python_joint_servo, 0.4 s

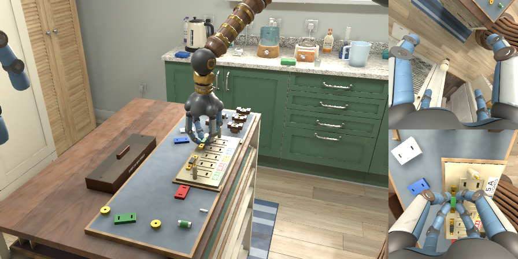R joints 43 85 -129 104 73 -54 -79, 591 -236 62, 0 0 -100, -84 55 0, 21, tips 0 -20 179, 22 0 179, 0 21 179, -21 0 178. L joints -19 101 81 112 -104 -94 -5, 522 553 510, 0 0 -100, 0 -100 0, 195, tips 0 110 179, 110 0 179, 0 -110 179, -110 0 179. Torso joints 566. Base. Camera 92 719 664, 44 -77 -46, -87 -48 -2
right.servo_j([0.759, 1.482, -2.246, 1.809, 1.277, -0.950, -1.386])
right.gripper.move(0.021)
right.move_thumb(0.000, -0.020, 0.179)
right.move_index(0.022, 0.000, 0.179)
right.move_middle(0.000, 0.021, 0.179)
right.move_ring(-0.021, 0.000, 0.178)
left.servo_j([-0.326, 1.771, 1.419, 1.953, -1.810, -1.634, -0.080])
left.gripper.move(0.195)
left.move_thumb(0.000, 0.110, 0.179)
left.move_index(0.110, 0.000, 0.179)
left.move_middle(0.000, -0.110, 0.179)
left.move_ring(-0.110, 0.000, 0.179)
torso.move(0.566)
base.move(0.000, 0.000, 0.000)

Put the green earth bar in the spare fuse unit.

right.servo_j([0.755, 1.470, -2.251, 1.796, 1.270, -0.946, -1.388])
right.gripper.move(0.006)
right.move_thumb(0.000, -0.016, 0.176)
right.move_index(0.016, -0.003, 0.176)
right.move_middle(-0.002, 0.016, 0.176)
right.move_ring(-0.017, 0.002, 0.176)
